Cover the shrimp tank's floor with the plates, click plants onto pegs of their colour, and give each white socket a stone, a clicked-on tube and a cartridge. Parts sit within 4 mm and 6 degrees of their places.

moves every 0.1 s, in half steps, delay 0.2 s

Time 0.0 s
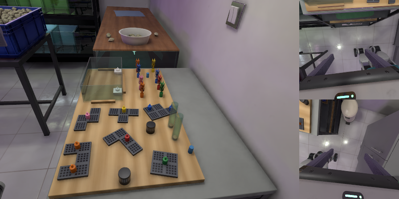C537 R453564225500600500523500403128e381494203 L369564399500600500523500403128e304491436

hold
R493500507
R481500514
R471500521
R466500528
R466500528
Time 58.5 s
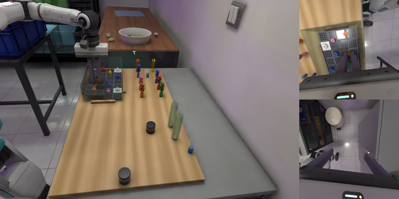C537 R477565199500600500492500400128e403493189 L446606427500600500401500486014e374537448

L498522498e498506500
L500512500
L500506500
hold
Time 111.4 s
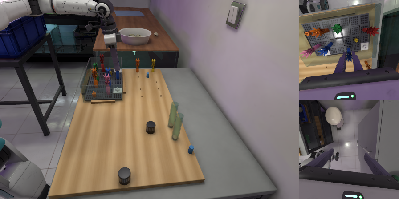C537 R477565199500600500492500400128e403493189 L468598450514599503486499599023e383532450

L500500500500500500500
hold
hold
hold
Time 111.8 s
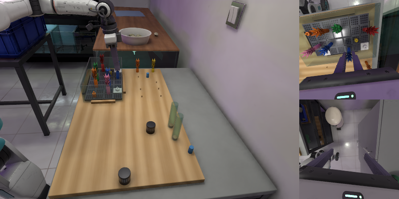C537 R477565199500600500492500400128e403493189 L468598450513599502486500599031e384532450

L500496500
L500476500
L500454500500500500509
L504438503
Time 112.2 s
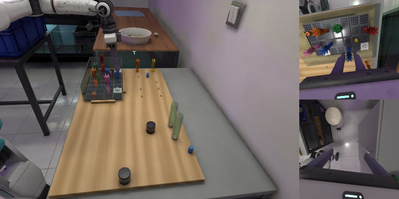C537 R477564199500600500492500400128e403493189 L468597450513599502486500599034e383532450

L510434510500504500500
L528454530500510500500
L549480551500518500500
L562500566500526500500
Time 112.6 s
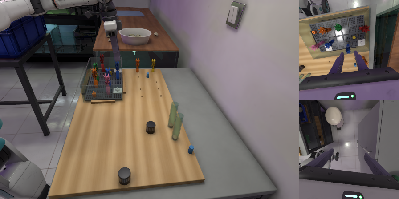C537 R477564199500600500492500400128e403493189 L469584452514599502489500599043e385531450

L567510571502532500500
L564512568502530500500
L557516561502524498500
L545526550502518498500
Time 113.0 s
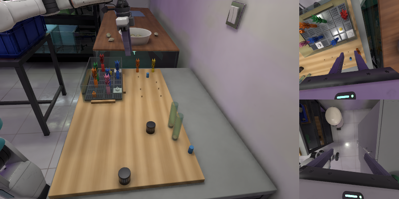C537 R477564200500600500492500400128e403493189 L483584466513599498509501600043e400530449

Re502500500 L533534537502512498500e546496485
L518534522
L506526509
L500516502
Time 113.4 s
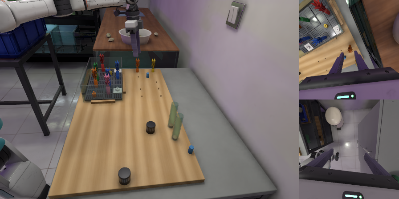C537 R477565200500600500492500400128e403493189 L491590475513599496521501598043e414529445

L500506500
hold
hold
hold
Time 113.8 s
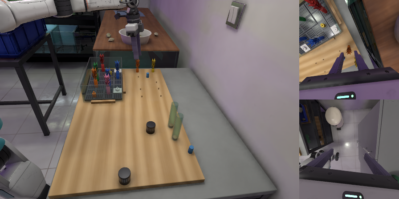C537 R477564199500600500492500400128e403493189 L492593476514599497521500598043e415530445

L502520502
L502542502
L500552500
L500548498
L500534500
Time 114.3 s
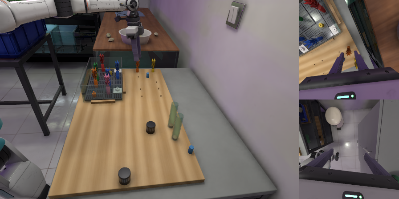C537 R477565199500600500492500400128e403493189 L492596476514599497520500598043e415531445

L500520500500500500460
L500510500500500500460
L500506500500500500460
hold
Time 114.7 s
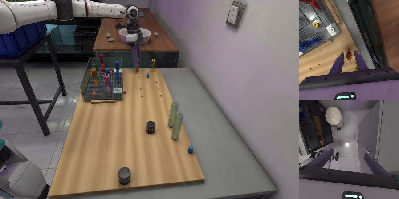C537 R477565199500600500492500400128e403493189 L492605476514599497520500598043e415533445

L500500500500500500470
hold
hold
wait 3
L500482500
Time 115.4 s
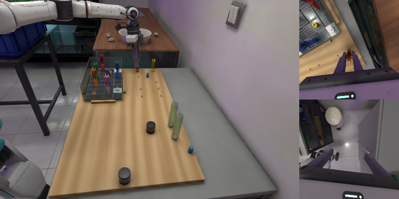C537 R477565199500600500492500400128e403493189 L492606476514599497520500598022e415533445

L500462500
L500440500
L498424498500502500500
L494420491500504500500
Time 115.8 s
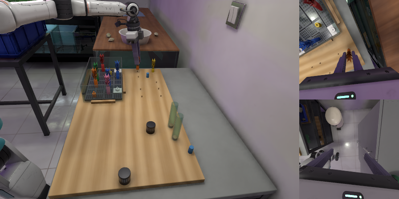C537 R477564199500600500492500400128e403493189 L492600476514599497520500598022e415532445

L486424479500506500500
L475434462500514502500
L466446446500522502500
L454464427500534502500
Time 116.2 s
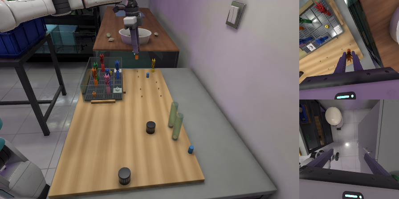C537 R477565199500600500492500400128e403493189 L490583472514599497524500597022e413529446

L443476411498544500500
L437488401498552502500
L434496395498558502500
L434500393498562502500
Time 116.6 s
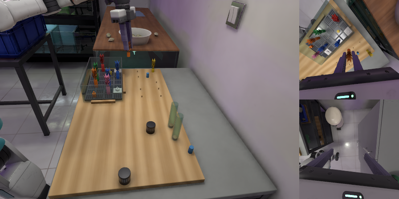C537 R477565200500600500492500400128e403493189 L479575456513599494550498587022e401529449

L434500395497564504500
Re502500500 L434500395497562504500e471512500
L433504396495558503500
L438510404496552501500
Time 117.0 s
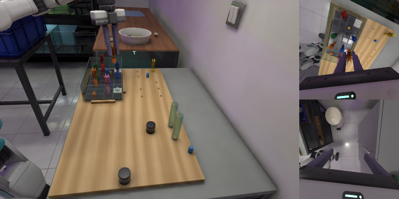C537 R477564199500600500492500400128e403493189 L465575433508599490584498555022e389531450

L442522413498544502500
L454538427498532502500
L467552444497522504500
L478558467498512502500
